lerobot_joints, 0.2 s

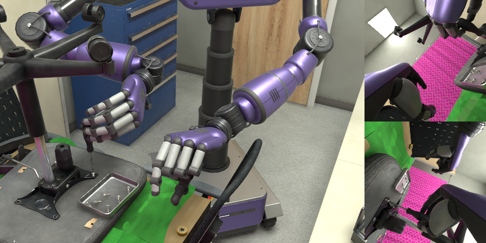R joints 11 64 -53 134 -37 -102 23, 538 -652 915, 19 -95 -25, 98 18 6, 26, tips 26 55 218, 37 107 219, 7 108 219, -21 102 213, -48 106 191. L joints 59 -15 -92 49 119 19 -69, 811 -475 846, 55 -51 -66, -27 64 -72, 45, tips 27 -33 218, 27 -132 220, 11 -76 130, -17 -70 116, -37 -68 104. Torso joints 507. Camera 1647 -705 1605, -81 26 -52, 29 96 2
{"right_j1.pos": 10.6, "right_j2.pos": 64.1, "right_j3.pos": -53.1, "right_j4.pos": 133.8, "right_j5.pos": -37.4, "right_j6.pos": -101.8, "right_j7.pos": 22.7, "right_grip.pos": 15, "right_thumb_x.pos": 26.3, "right_thumb_y.pos": 55.5, "right_thumb_z.pos": 217.8, "right_index_x.pos": 37.3, "right_index_y.pos": 106.8, "right_index_z.pos": 219.1, "right_middle_x.pos": 7.5, "right_middle_y.pos": 108.0, "right_middle_z.pos": 219.2, "right_ring_x.pos": -21.4, "right_ring_y.pos": 102.2, "right_ring_z.pos": 212.8, "right_little_x.pos": -47.8, "right_little_y.pos": 105.6, "right_little_z.pos": 191.4, "left_j1.pos": 58.6, "left_j2.pos": -15.3, "left_j3.pos": -91.8, "left_j4.pos": 48.8, "left_j5.pos": 119.1, "left_j6.pos": 18.6, "left_j7.pos": -68.9, "left_grip.pos": 27, "left_thumb_x.pos": 26.6, "left_thumb_y.pos": -32.8, "left_thumb_z.pos": 217.9, "left_index_x.pos": 26.7, "left_index_y.pos": -131.5, "left_index_z.pos": 219.7, "left_middle_x.pos": 10.6, "left_middle_y.pos": -75.9, "left_middle_z.pos": 129.7, "left_ring_x.pos": -17.4, "left_ring_y.pos": -70.5, "left_ring_z.pos": 115.7, "left_little_x.pos": -37.0, "left_little_y.pos": -67.8, "left_little_z.pos": 104.3, "t1.pos": 506.8}

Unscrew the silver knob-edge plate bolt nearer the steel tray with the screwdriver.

{"right_j1.pos": 8.6, "right_j2.pos": 68.1, "right_j3.pos": -53.9, "right_j4.pos": 135.1, "right_j5.pos": -38.4, "right_j6.pos": -97.3, "right_j7.pos": 25.7, "right_grip.pos": 6, "right_thumb_x.pos": 29.3, "right_thumb_y.pos": 83.3, "right_thumb_z.pos": 209.8, "right_index_x.pos": 36.2, "right_index_y.pos": 88.7, "right_index_z.pos": 213.0, "right_middle_x.pos": 7.7, "right_middle_y.pos": 100.0, "right_middle_z.pos": 216.5, "right_ring_x.pos": -21.4, "right_ring_y.pos": 102.3, "right_ring_z.pos": 212.8, "right_little_x.pos": -47.7, "right_little_y.pos": 105.6, "right_little_z.pos": 191.4, "left_j1.pos": 58.7, "left_j2.pos": -15.3, "left_j3.pos": -91.9, "left_j4.pos": 48.9, "left_j5.pos": 119.3, "left_j6.pos": 18.7, "left_j7.pos": -69.1, "left_grip.pos": 27, "left_thumb_x.pos": 26.6, "left_thumb_y.pos": -32.7, "left_thumb_z.pos": 217.8, "left_index_x.pos": 26.5, "left_index_y.pos": -131.1, "left_index_z.pos": 219.6, "left_middle_x.pos": 10.6, "left_middle_y.pos": -75.9, "left_middle_z.pos": 129.3, "left_ring_x.pos": -17.6, "left_ring_y.pos": -71.2, "left_ring_z.pos": 115.3, "left_little_x.pos": -36.7, "left_little_y.pos": -68.3, "left_little_z.pos": 103.9, "t1.pos": 506.7}
